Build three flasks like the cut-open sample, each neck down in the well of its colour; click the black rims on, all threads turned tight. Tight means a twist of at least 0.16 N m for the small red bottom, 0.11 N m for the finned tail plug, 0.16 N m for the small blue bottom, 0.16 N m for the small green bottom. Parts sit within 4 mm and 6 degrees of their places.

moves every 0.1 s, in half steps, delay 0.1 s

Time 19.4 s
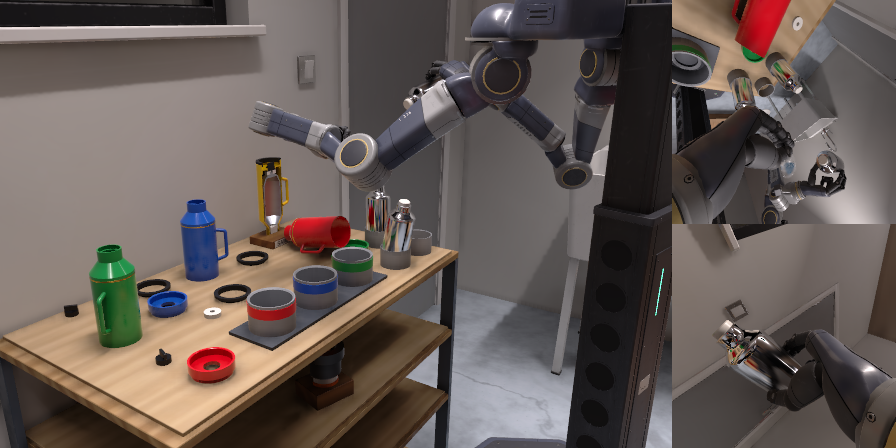C518 R570547674479546586450419531063t516511625i524590626m506589625r489543556l478542551e653595638 L504569631578474556480404483000t516455623i523449624m507451624r490460564l479460558e514569543

Lt501488495i499505498m499505497r500500497l501499498
Lt500497499i500501500m499501500r500500497l500500498
Lt500500499i500499500m498499500r500500497l500500498
Li500499500m499500500r500500497l500500498
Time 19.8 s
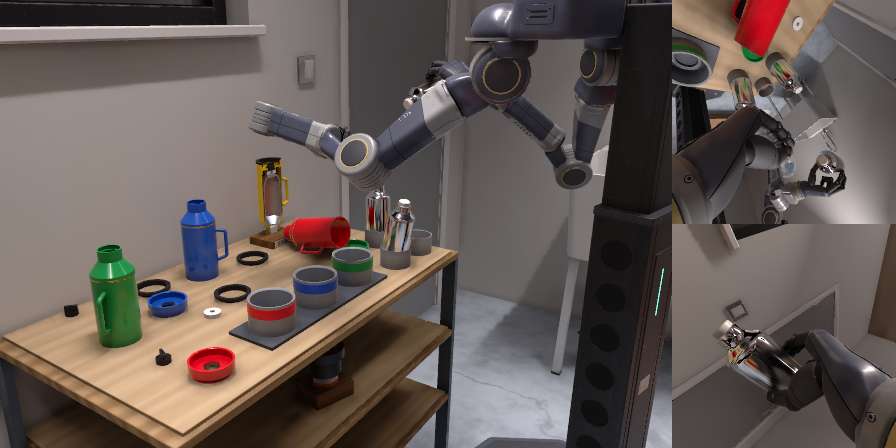C518 R570547674479546586450419531063t516511625i524590626m506589625r489543556l478542551e653595638 L504569631578474556480404483000t516456623i524448625m506450625r490460561l479460555e514569543

Lm499500500r500499498
Lr500498500l500499500
Li500501500
Lt500499500r500499501l500500501 B500502495
Lm501501500 B502507481
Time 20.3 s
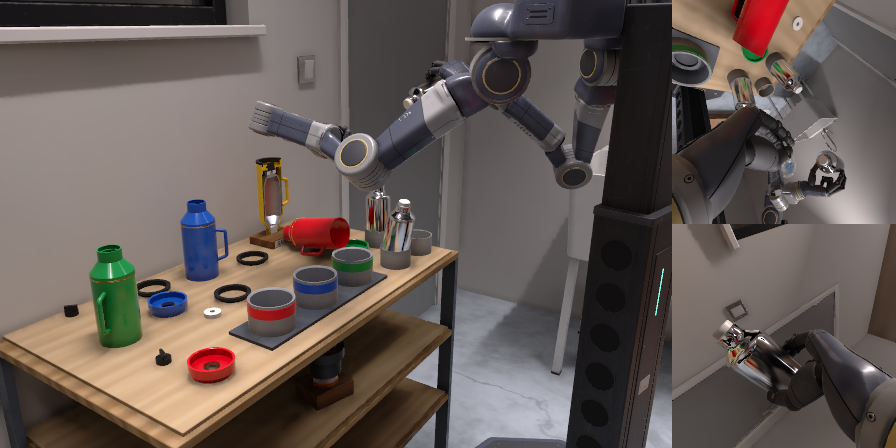C518 R570547674479546586450419531063t516511625i524590626m506589625r489543556l478542551e653595638 L504569631578474556480404483000t516457623i524447625m505450625r490459559l479459554e514569543

R501498498 Lt500498500 B504514463
Li499501500 B505520449
B506523441
Lt499498499i499502499 B506523440
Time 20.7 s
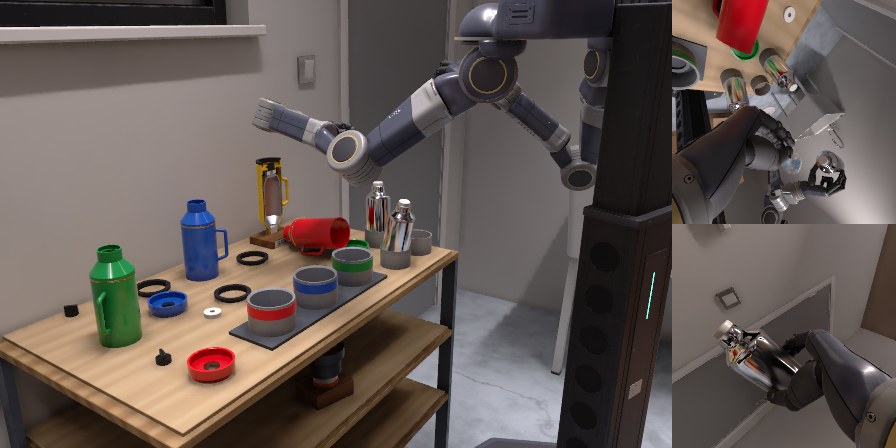C518 R578548677488546588454419536063t516511625i524590626m506589625r489543556l478542551e656595632 L508569641584474548478404485000t516457623i524447625m506450625r490458560l478460554e508569552

B506521445
B505517456
B503511471
Lt500497500m500502499
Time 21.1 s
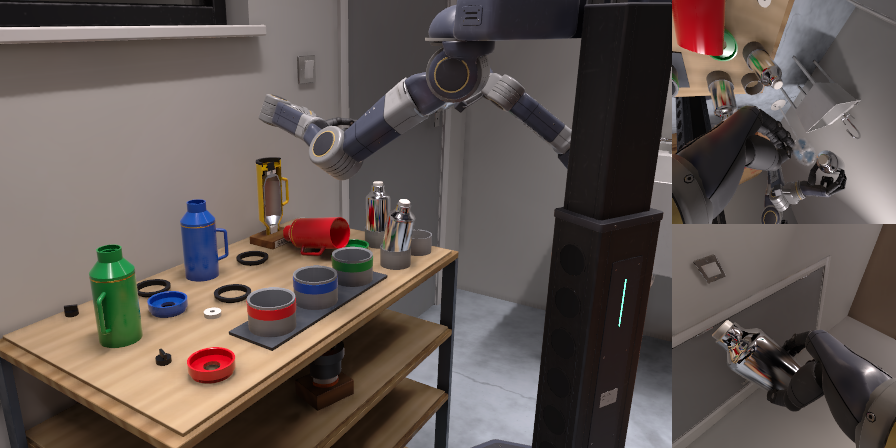C518 R589547680503546589460419543063t516511625i524590626m506589625r489543556l478542551e660595623 L514569656591474533476404489000t516457623i524448625m506450625r490458560l478460554e500569568

Rt503551482i498472497m500473494
hold
hold
hold
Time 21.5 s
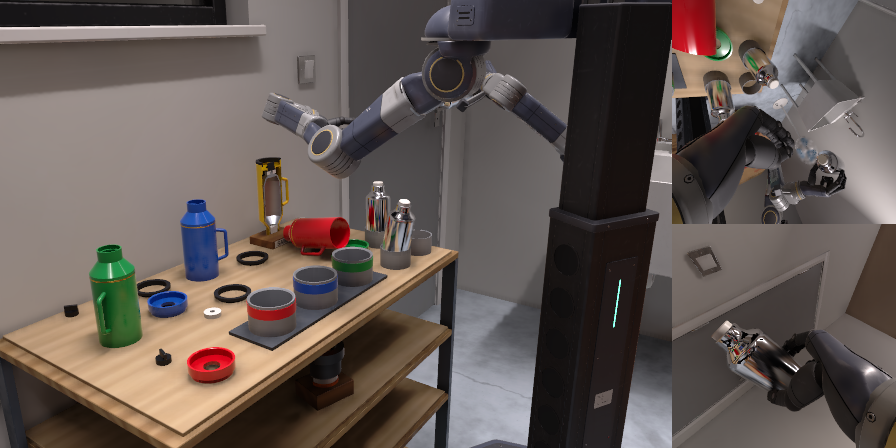C518 R591547680505546589461419544063t515511625i524590626m507589625r489543556l478542551e660595622 L515569658591474532476404489000t516457624i524448625m506450625r490458560l478460554e500569570

L498500499502502501500
L498502499510506507500t499504501i500496502m500495502r500501501l501500501
L499506502517512514500t499527503i503476504m501472504r500500502l501501502
L498510503522516518500t499549501i502456501m501455502r500500502l500501504
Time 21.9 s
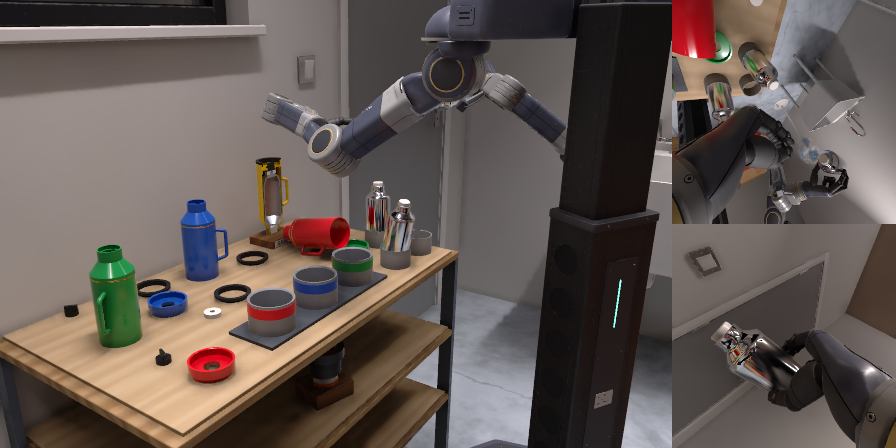C518 R591547680505546589461419544063t514511624i524589626m507589625r489543556l478542551e660595622 L515569658592474530477403488000t516457624i524447625m506450625r490458560l478460554e499569571

Rt506551482m499472494 L496512502523518519500t500549497i501456497m500457499r500500502l500501504
L493514503522518521500i497470495m499469496r500500502
L492514501522518521500t500513497
L492514501523520519500r500500502
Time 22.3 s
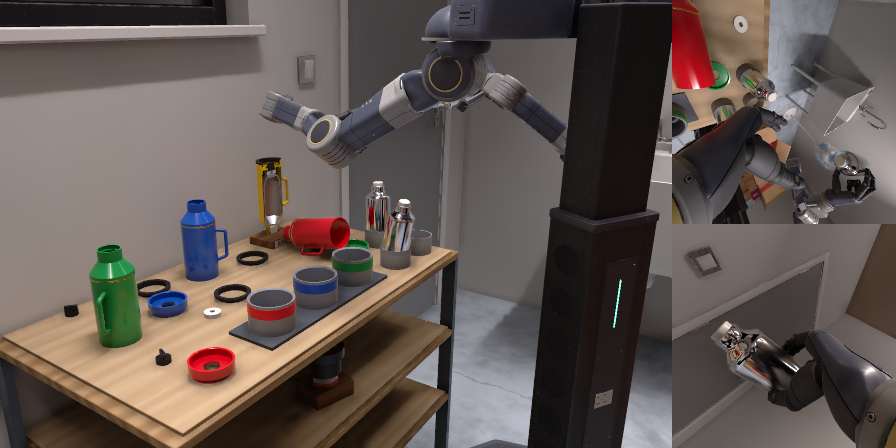C518 R591547680505546589461419544063t515511624i524589626m507589625r489543556l478542551e660595622 L514573658598485512489404473094t515508624i525398626m506400627r490459563l479461559e498564575

L492514501525520520500t500501500
L493514503524520522500
L492514501522518521500r500501501
L492516501522520521500
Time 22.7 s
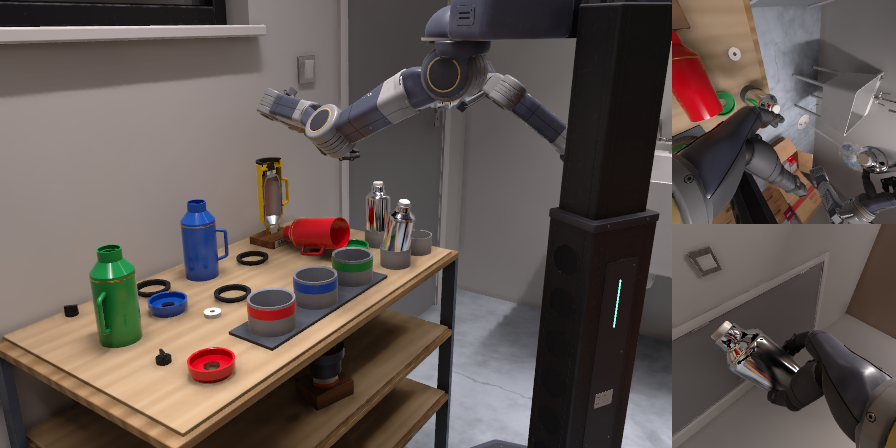C518 R591547680505546589461419544063t515511624i524590626m507589625r489543556l478542551e660595622 L511577658600499495497410457096t515512623i523394624m506393625r490459565l479461559e498559580

L492514501522520521500
L492514501522520521500
L492516501522520521500
L491516499522522521500
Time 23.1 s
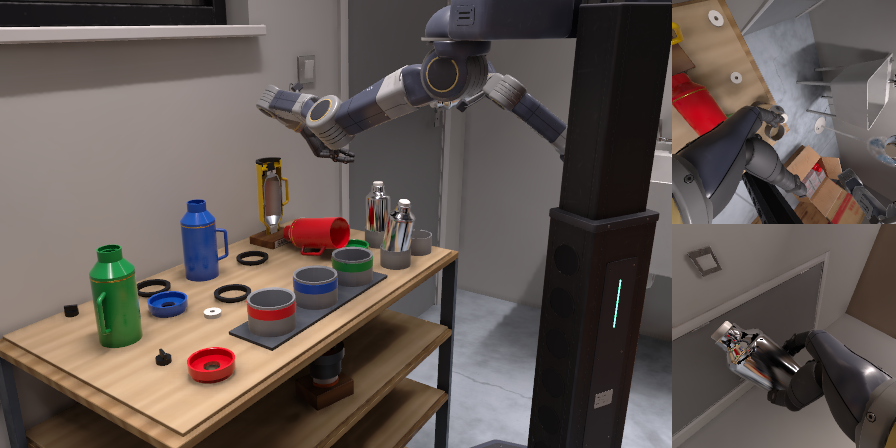C518 R591547680505546589461419544063t515511624i524590626m507589625r489543556l478542551e660595622 L509581658597517481503419442096t515512623i523394624m506393625r490460566l479461559e498555584

L491514499521522519500
L492514501521522519500
L490516500522522521500
L491516499522522521500
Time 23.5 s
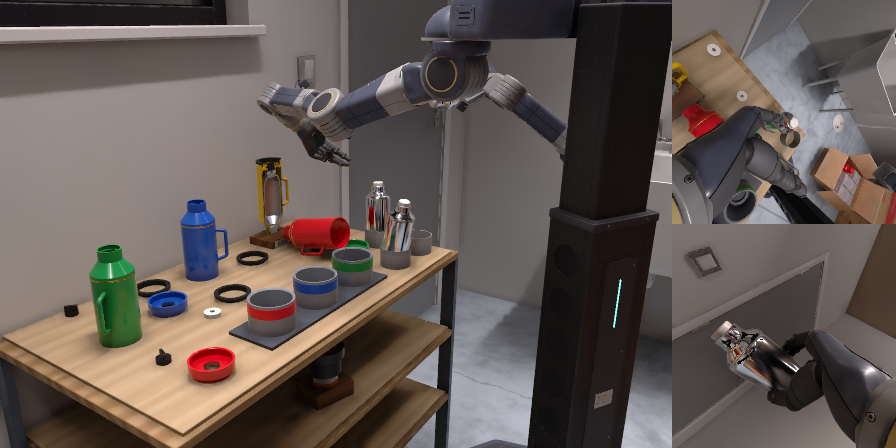C518 R591547680505546589461419544063t515511624i524590626m507589625r489543556l478542551e660595622 L506586658589534469503430429096t515512623i523394624m506393625r490460566l479461559e499552587

L491518499521522519500
L491516499522522518500e499492504
Rt506551482 L491516499522522518500e497492500
L490518497521522519500
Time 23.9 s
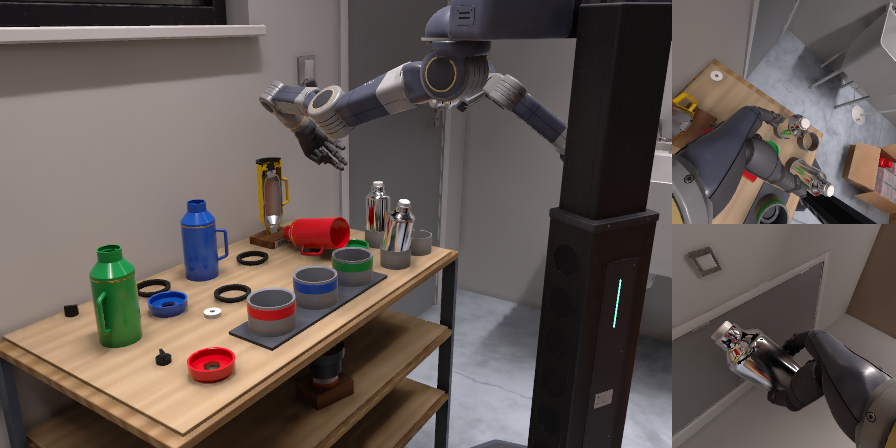C518 R591547680505546589461419544063t515511624i524590626m507589625r489543556l478542551e660595622 L502591659576552462498443418096t515512623i523394624m506393625r490460566l479461559e499551588

L490518497521522519500
L490518497521524519500
L488520496522524518500
L488520496520524517500
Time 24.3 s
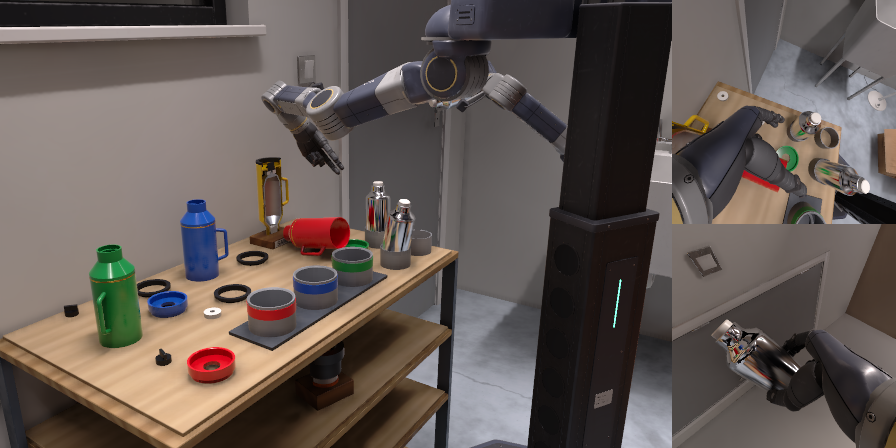C518 R591547680505546589461419544063t516511625i524590626m507589625r489543556l478542551e660594621 L499595659563567460492455411096t515512623i523394624m506393625r490460566l479461559e498551587

L488520496520524517500
L488522496522524518500
L486524495522524518500
L485524494520524517500
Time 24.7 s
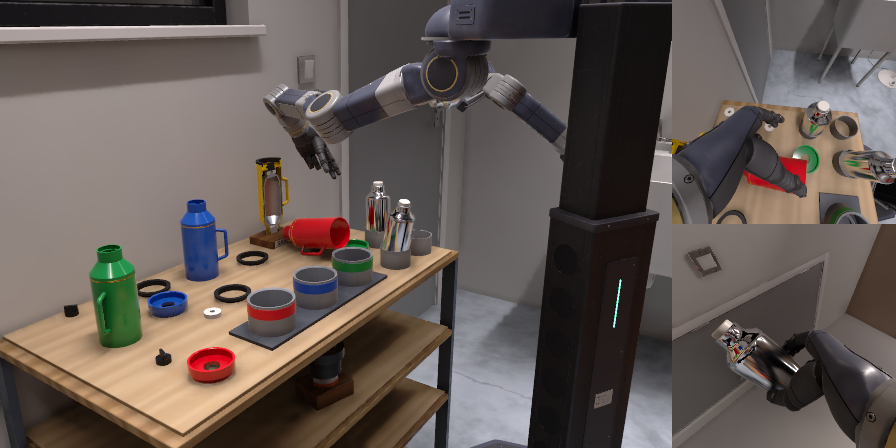C518 R591547680505546589461419544063t516511625i524590626m507589625r489543556l478542551e660594621 L495601658543582462478469408096t515512623i523394624m506393625r490460566l479461559e498554584

L485524494520524517500
L485526494521524515500
L482528494521524515500
L480530493521524515500
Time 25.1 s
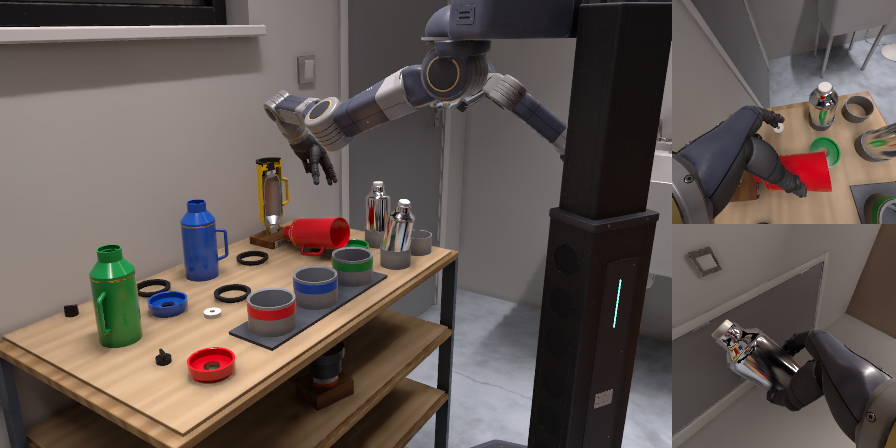C518 R591547680505546589461419544063t516511625i524590626m507589625r489543556l478542551e660594621 L490608658526592470463480409096t515512623i523394624m506393625r490460566l479461559e498557581

L480532493521526515500
L480538493521526515500
L480544491522524513500
L483544490519522511500e503512490
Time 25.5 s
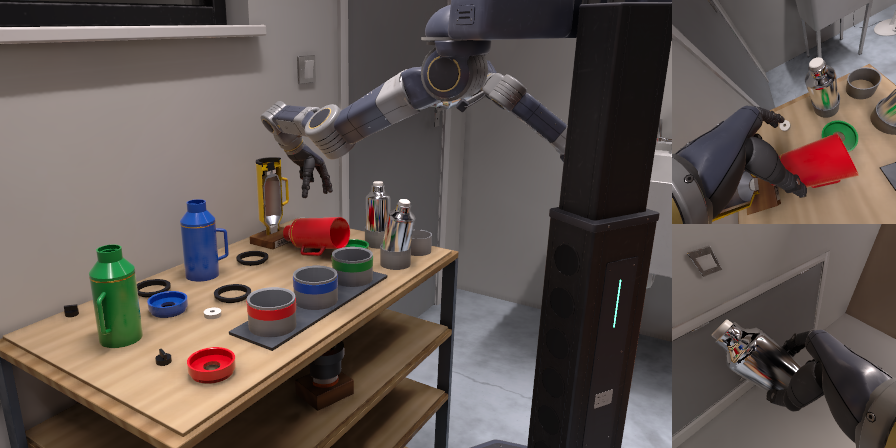C518 R591547680505546589461419544063t516511625i524590626m507589625r489543556l478542551e660594621 L484616657510598482448489416096t515512623i523394624m506393625r490460566l479461559e498561578

L490542490515518510500
L496524495508510506500
hold
hold
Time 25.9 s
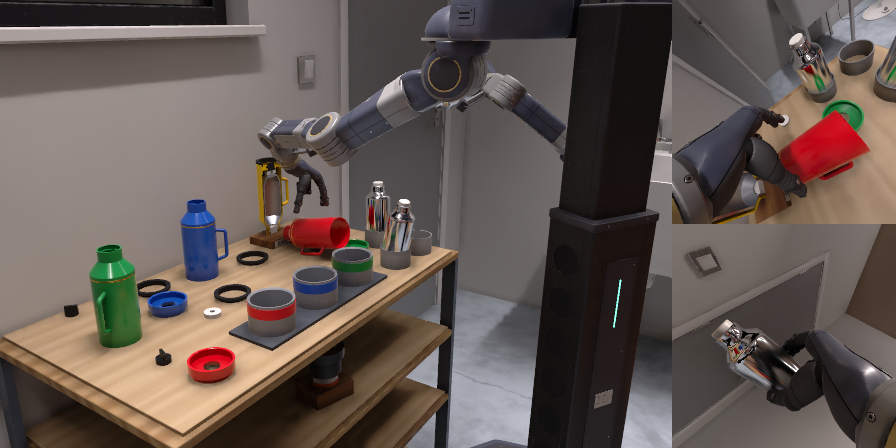C518 R591547680505546589461419544063t516511625i524590626m507589625r489543556l478542551e660595622 L481625656502600492437495422096t515512623i523394624m506393625r490460566l479461559e499564576

L504498498
hold
hold
L507514493502500504500
L512530486504498505500
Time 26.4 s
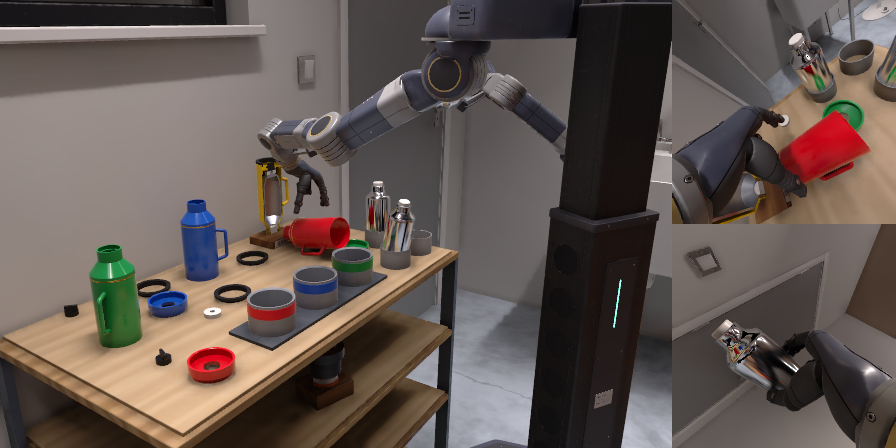C518 R591547680505546589461419544063t516511625i524590626m507589625r489543556l478542551e660595622 L481625656502600492437495422096t515512623i523394624m506393625r490460566l479461559e499564576

L512536484504498505500
L510538485
L510542490
L507542493
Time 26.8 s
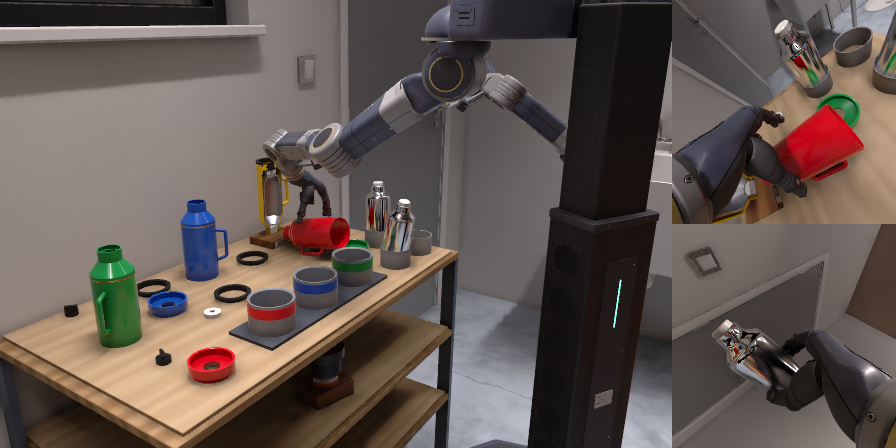C518 R591547680505546589461419544063t516511625i524590626m507589625r489543556l478542551e660595622 L483633654499600494438495422096t515512623i523394624m506393625r490460566l479461559e500570571

L506534495
L505526493
L503514495
L502504497
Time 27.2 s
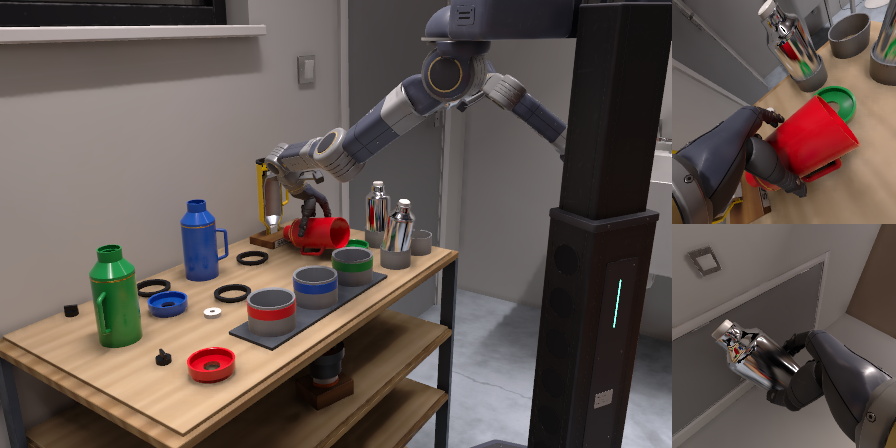C518 R591547680505546589461419544063t516511625i524590626m507589625r489543556l478542551e660595622 L484641653499600494438494422096t515512623i523394624m506393625r490460566l479461559e503572572

Lr499500501
Lr499500502
R504502498502502501500 Lt500496501i500504501m500504500
R513514495509506501500 Li500505501m500505500r500500501
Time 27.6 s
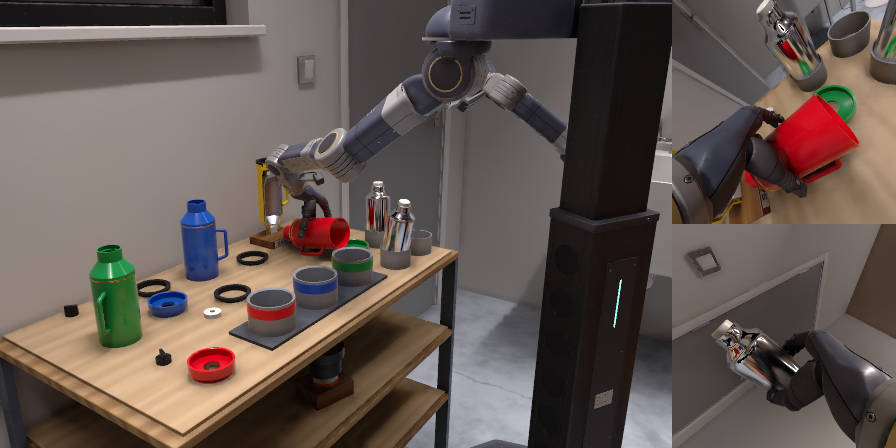C518 R591547680505546589461419544063t516511625i524590626m507589625r489543556l478542551e660595622 L484641653498600495438495422096t515512623i523394624m506393625r490460565l479461559e503572573

R522526493516508499500 Li500505501
R522528496513504499500e519526408 Lt500493500i501506500m500505500
R517520500509498501500e510520414 Lm500505500
R516514502508496503500e516510440 Lt500494500i500504500m500505500
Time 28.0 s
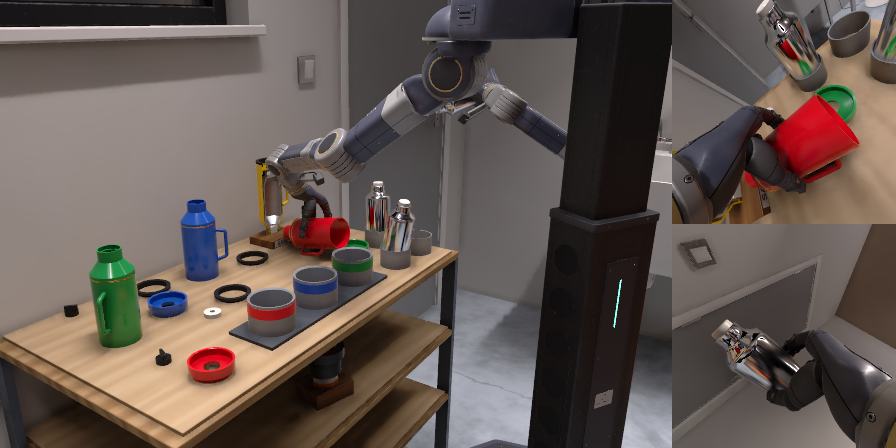C518 R595552680509539592463416539063t516511625i524590626m507589625r489543556l478542551e664599607 L484641653498600495438495422092t515507624i523401626m506399625r490460565l479461559e503572572

R517514504505496503500e530498475 Lt500500501i500505500m500505500
R518516506505494503500e549488508 Lt500501501i500505500m501505500
R518516506502492504500 Li500505500m501505500
R518514506498488503500 Li500499500m500505500
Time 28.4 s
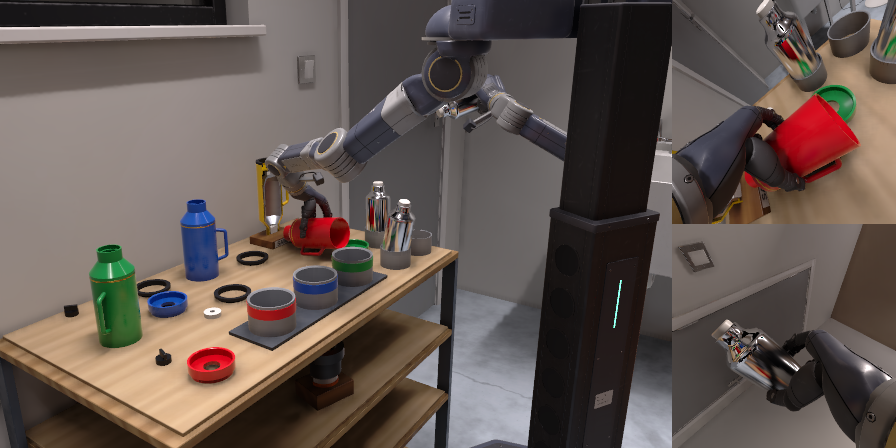C518 R598555680504534594463413533063t516511625i524590626m507589625r489543556l478542551e671599601 L484641653498600495438495422084t515506624i524407625m506406625r490460565l479461559e503572573

R513508502496488502500 Lt500493501i500504500m500503500
R507502500496494502500 Lt501475502i499512500m500510499r500499499l500500498
Rt503551482i498473497 Lt502458500i498521500m500518498r500500497l501500497
Lt502453497i498523499m499522496r500500497
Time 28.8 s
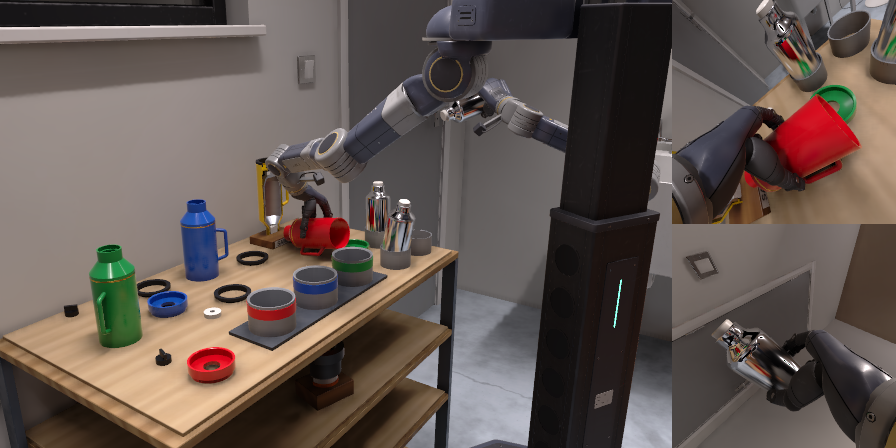C518 R600558682497536593463413532063t516511625i524590626m507589625r489543556l478542551e681595605 L484641653498600495438495422081t515505625i524409625m506408625r490460565l479461559e503572572

Lt502453496i498524499m499522497r500500497l501499497
Lr500500497
Lt503454496l500500498
Lr500499497l500500498
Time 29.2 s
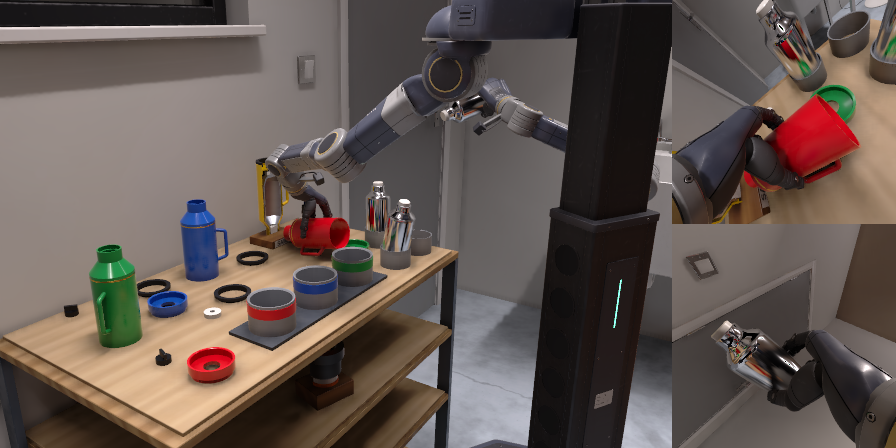C518 R600557682497536593463413532063t515511625i524589626m507589625r489543556l478542551e680595605 L484641653498600494438495422079t514503625i523409625m506408625r490460560l479460555e503572573

L507482493
L518448486r500499497l500499498e487502464
L522420483500498500500e482498453
L524414480500494497500e485498460
